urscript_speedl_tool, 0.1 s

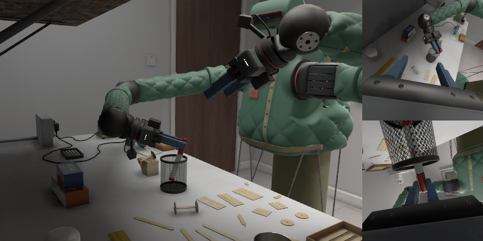R 4 212 883, 95 30 3, -3 0 100, 19. L 87 44 675, -64 57 50, 62 0 79, 71. Camera 353, 0 16 99, 100 -1 0

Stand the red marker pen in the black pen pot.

speedl(in_tool([0.042, -0.001, 0.016, 0.00, 0.00, 0.00]), a=5) # right
rq_move(255) # right
speedl(in_tool([0.000, 0.000, -0.001, 0.00, 0.00, 0.00]), a=5) # left
rq_move(89) # left
